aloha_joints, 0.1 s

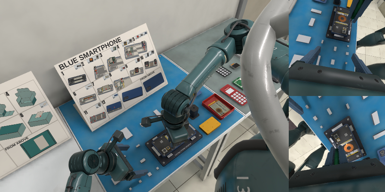R joints 81 39 -102 123 -106 79 -151, 337 -118 882, 0 0 -100, 84 -55 0, 12. L joints 46 31 -63 97 85 -69 -55, 403 9 867, -16 -62 -76, -97 26 0, 100. Torso joints 424. Base. Camera 151 191 1525, 46 -48 -75, -77 -64 -7
[0.796, 0.548, -1.092, 1.696, 1.489, -1.209, -0.952, 0.91, 1.408, 0.681, -1.788, 2.147, -1.857, 1.378, -2.627, 0.11, 0.424, 0.000, 0.000, 0.000]

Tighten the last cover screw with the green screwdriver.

[0.796, 0.548, -1.092, 1.695, 1.489, -1.210, -0.952, 0.91, 1.394, 0.682, -1.780, 2.145, -1.866, 1.381, -2.524, 0.00, 0.424, 0.000, 0.000, 0.000]
